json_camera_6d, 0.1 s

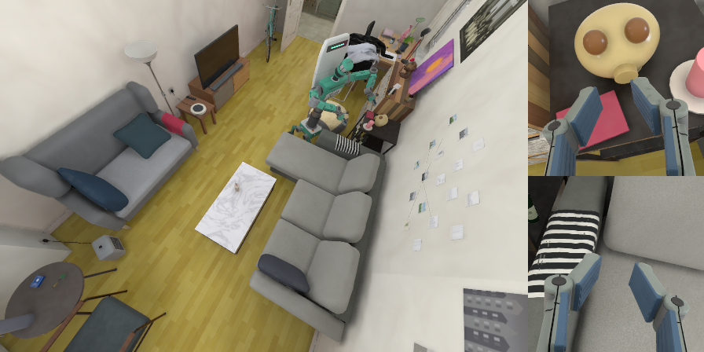R 982 -635 2125, 66 62 42, -46 78 -44, 28. L 1460 -941 2315, 64 68 37, -53 73 -42, 28. Base. Camera 2538, 8 -45 -89
{"right": {"position": [0.982, -0.635, 2.125], "rotation": [0.594, -0.098, -0.798, -0.456, 0.776, -0.435], "gripper": 0.028}, "left": {"position": [1.460, -0.941, 2.315], "rotation": [0.554, -0.074, -0.829, -0.533, 0.733, -0.422], "gripper": 0.028}, "base": [0.000, 0.000, 0.000]}

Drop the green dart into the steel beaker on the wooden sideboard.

{"right": {"position": [0.982, -0.635, 2.125], "rotation": [0.594, -0.099, -0.799, -0.456, 0.776, -0.435], "gripper": 0.028}, "left": {"position": [1.450, -0.935, 2.321], "rotation": [0.556, -0.063, -0.829, -0.548, 0.723, -0.422], "gripper": 0.028}, "base": [0.000, 0.000, 0.000]}
